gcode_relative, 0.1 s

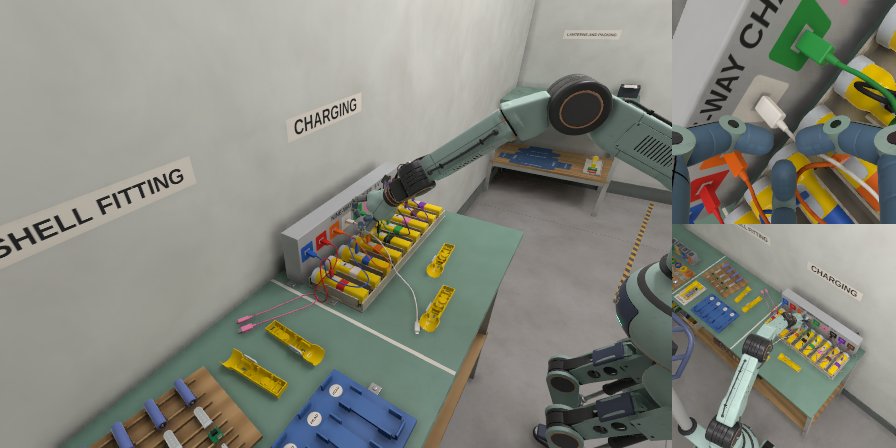R 754 76 118, 67 -13 -73, -73 3 -68, 18, tips 0 -17 133, 15 9 132, -15 9 132. Base. Camera 372 898 679, 42 -74 -53, -88 -47 -4

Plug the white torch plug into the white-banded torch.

G91 G1 X-15.2 Y3.6 Z14.3 A0.0 B1.6 C-2.2 S17.8
